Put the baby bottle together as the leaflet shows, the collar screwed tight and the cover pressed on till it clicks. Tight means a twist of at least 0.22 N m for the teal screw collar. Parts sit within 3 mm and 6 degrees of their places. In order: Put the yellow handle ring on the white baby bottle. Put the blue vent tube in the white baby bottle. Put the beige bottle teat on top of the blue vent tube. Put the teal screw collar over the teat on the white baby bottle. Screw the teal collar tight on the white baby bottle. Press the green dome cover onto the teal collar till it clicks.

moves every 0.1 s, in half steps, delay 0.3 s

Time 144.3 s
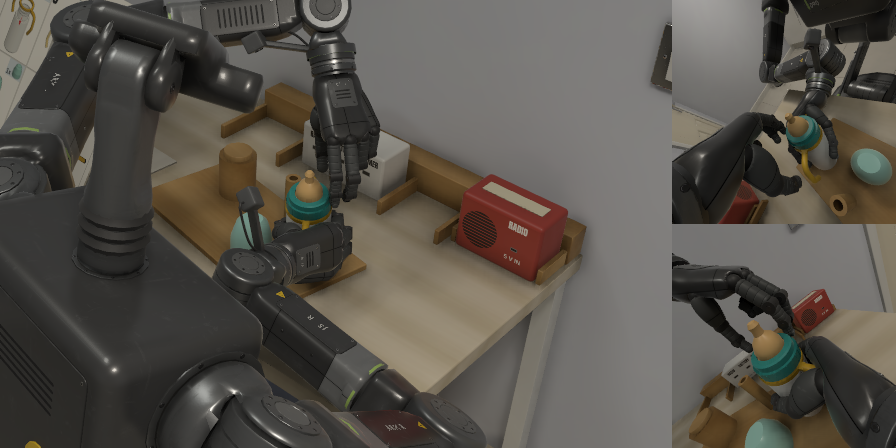C534 R508717566487531594599496515037t512519624i521569625m504572625r488579622l472581609e545719466 L514700568502600500456501590063t515492624i526411625m506416625r490460566l479461560e430663578

Rt500504500i500502500 L501496498498412499500
Rt500504500 L501496496498422499500t500495500i499505500m500505500e452482491
Rt500503500 L499496496499438498500i499504500
Rt499505499m500497499 L499496496499460498500t500495500i500505500m500505500
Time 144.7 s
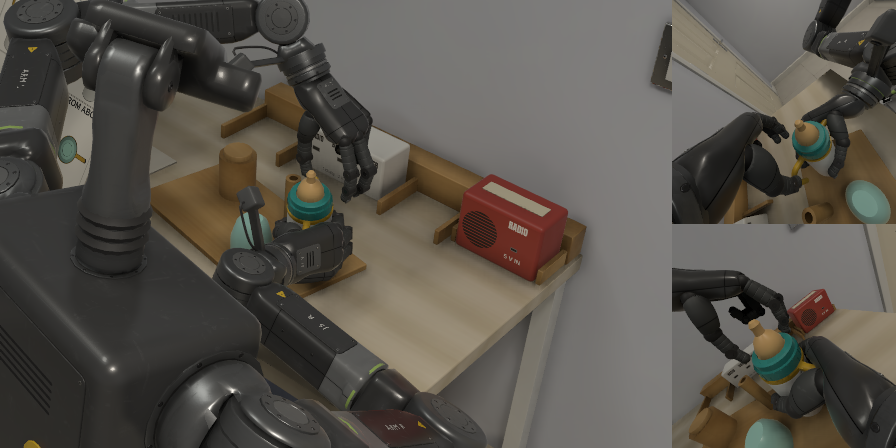C534 R508717566486530594599496516037t512519624i521570625m504572625r488580622l473581609e546719466 L514700568501600501413501549061t515491624i524416626m506416625r490460566l479461560e417661577

Rt499507499i500498500m500496499r501497499 Lt500496500i500505500m500505500
Rt498508499 Lt500496500
Rt498508499i500497500m500495499 L501498498t500496500
Ri500499500r500497500 Lt500496500i500503500m500502500
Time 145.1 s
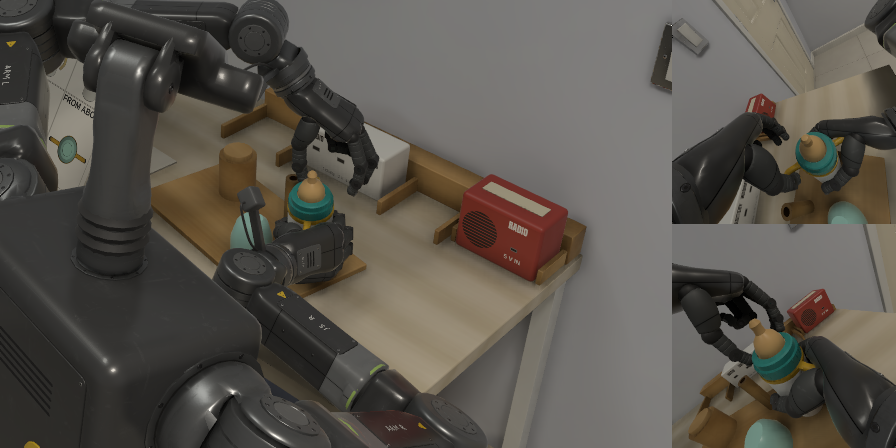C534 R508717566486531594599496516038t513519624i521571625m504572625r488580622l473581609e546719466 L514700568502600500401502514051t515487624i524421626m506421625r490460566l479461560e412659576

Rt498507499m500496499 Lt501487498i499507499m500506499r500500498l500500498
Rt499505500i500501500m500498499r500499500 Lt500497500i500502500m500501500r500499500l501500500
Rt500503500i500502500 Lt500502500i500498500m500499500r500500501l500500501
Ri500502500m500499499 Lt499507501l500500501
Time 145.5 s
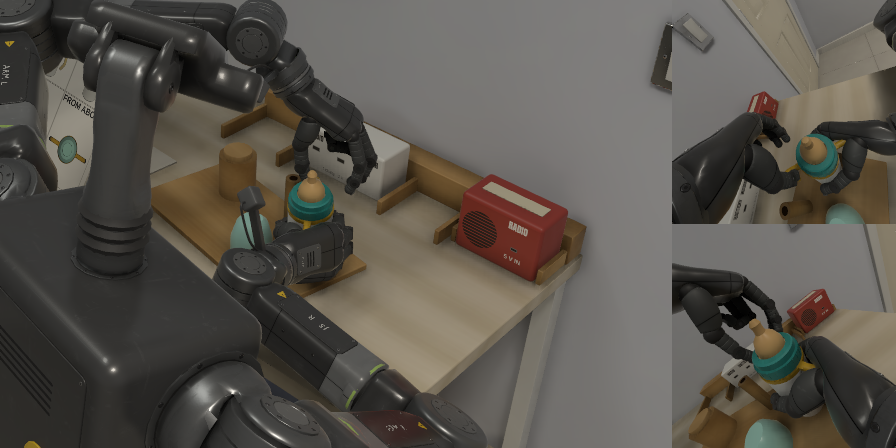C534 R508717566486531594599496516037t513519624i521570625m504572625r488579622l473581609e546719466 L514700568502600500401502513041t515482624i524425626m506425625r490460566l479461559e412659576

Rt501503500i500501500m500498499 Lt499506501i500496500m500497501
Rt499504499i500499500m500496499 L499492498t500508500i500492500m500492500
Rt499508499i500497500m500495499r500497500l501499500 L499486498500498500500t500512500i500488500m500487500
Rt499509499 L499476498500494500500i500489500
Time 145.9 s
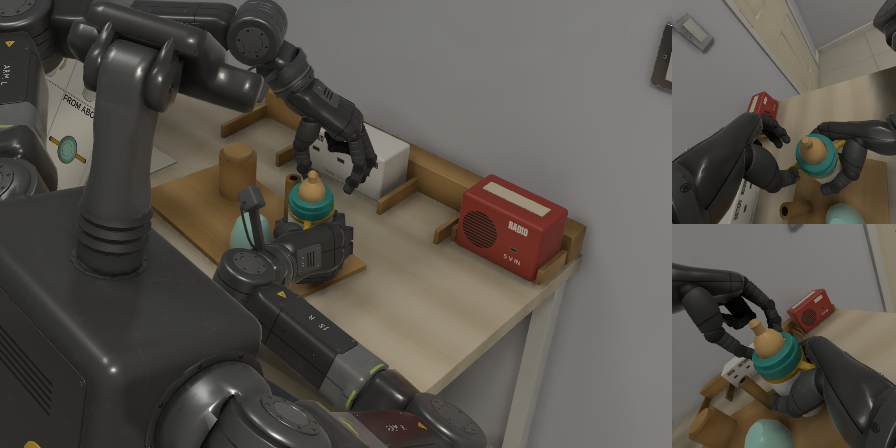C534 R508717566486531594599496516039t513519624i521572625m504573625r488580622l473581609e546719466 L514700568502600500401502513041t515481624i523425626m506425625r490460566l479461560e412659576

Rt499509499 L499474496501490502500
R500500500498500501500t498507499m500497499 L496472493501486502500
R501500502496500501500t499505499i500501499m500498499r500499500 L493478490501482502500t500501500
R499500504492500502500t500503500i500502500 L485486485501482502500
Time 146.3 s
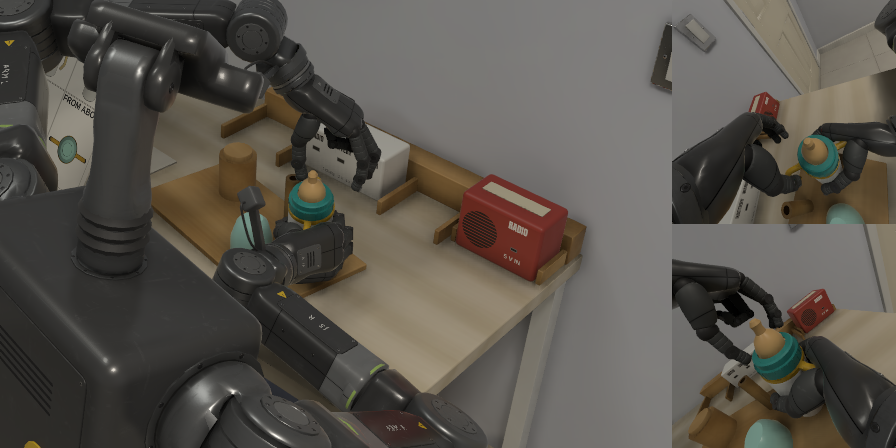C534 R508717566486531594599496516037t513520624i521571625m504572625r488579622l473581609e546719466 L514697568502600500401502511065t515493625i524413626m506413625r490460566l478461560e412658576

R500502506490500503500t500502500l500499500 L482494482501482502500
R500502506488500501500t499506499i500499500m500496499r500497499 L480500481499486502500
R502502506488500501500t499510498i500496499m500494498 L482502480498488501500
R502502506488500501500i500495499l500498500e499482513 L488500487
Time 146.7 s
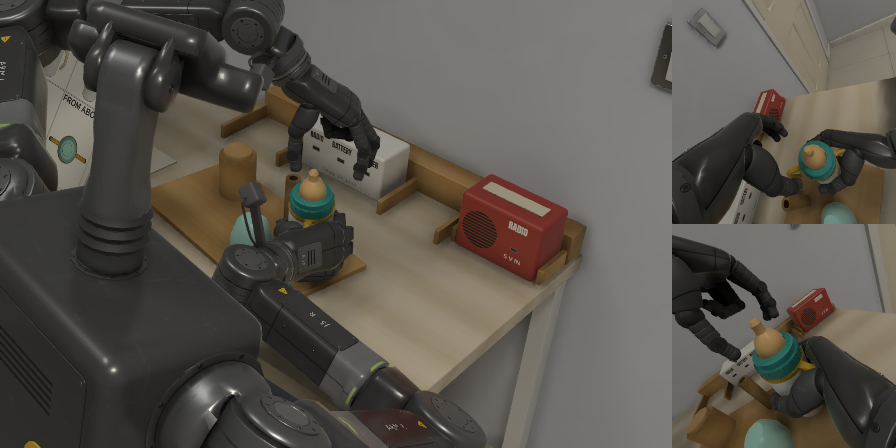C534 R508717567486534593599497516038t513519624i521572625m504573625r488580622l473581609e545719467 L512694566501600501400501500068t515495625i524412626m506412625r490460566l478461560e410656575

R501500504490500503500t499509499i500498500r500497500e504476513
R501500504492500502500e506474515
R501500502494500502500t499505499i500501500m500497499r500498500e505480511
Rt500502500i500499500m500499500r500499500l500499500e502488508
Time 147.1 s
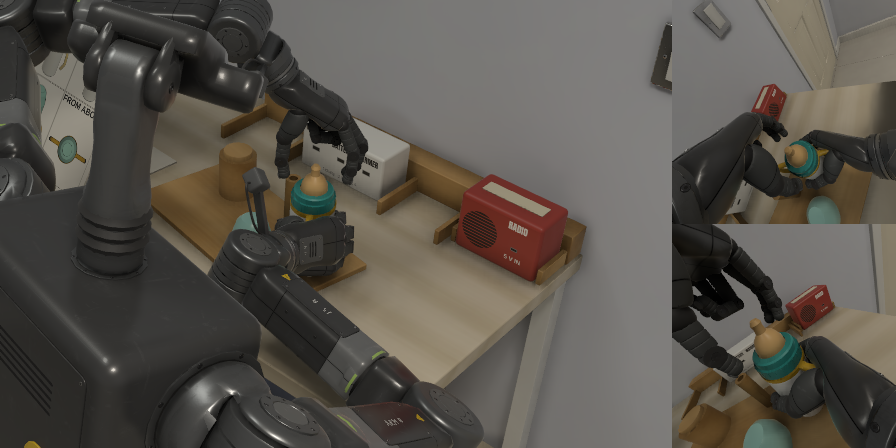C534 R508718568486542589599500516035t513520623i521569624m504572625r488579621l473581609e545716469 L509694563500600500400500493068t515495625i524412626m506412625r490460566l478461560e408656575

Rt501500500i500500499m500501500r500501500l500501500
Rt500499500i500501500m500502500r500502500l500502500
Rt500499500i500502500m500502500r500502500
Rt500498500i500503500m500502500r500503500l500503500
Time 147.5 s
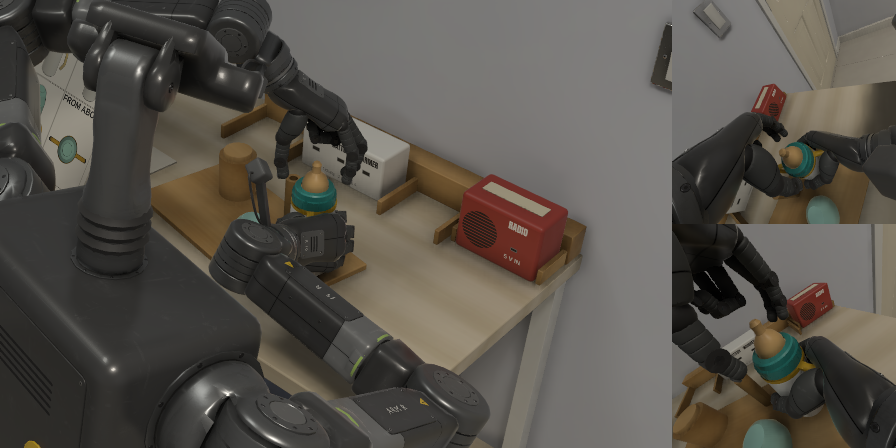C534 R508719569485546588599501516037t513519624i521570625m504572625r488580622l473581609e546713471 L509695563500600500400500493068t515495625i524412626m506412625r490460566l478461560e408656575

Rt500494500i500508500m500507500r500506500l500505500
Rt501486500i500514501m500513500r500511500l500509499
Rt502483500i500514501m500513500r500510500l500508499
Rt503485500i500510501r500505500l500503500
Rt502490500r500499500
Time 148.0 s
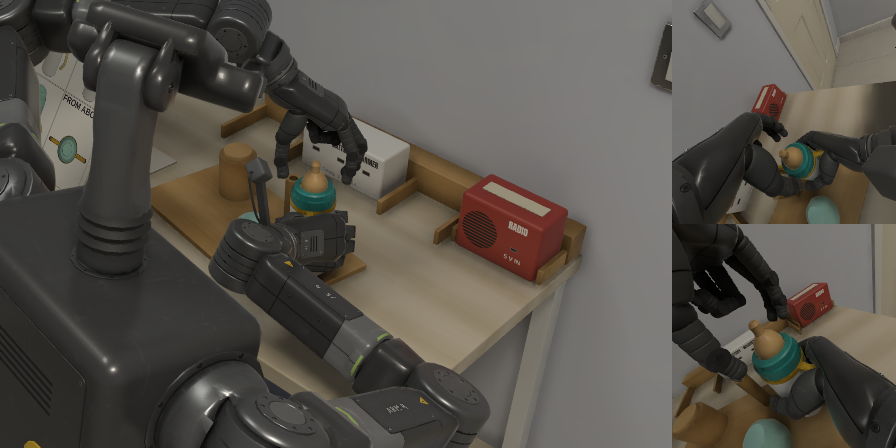C534 R508719569485546588599501516049t513514624i521576625m504579625r488585622l472587609e546713471 L509694563500600500400500493068t515495625i524412626m506412625r490460566l478461560e408656575

Ri500502500r500497500
Rt501499500
Rt500502500
Rt500504500
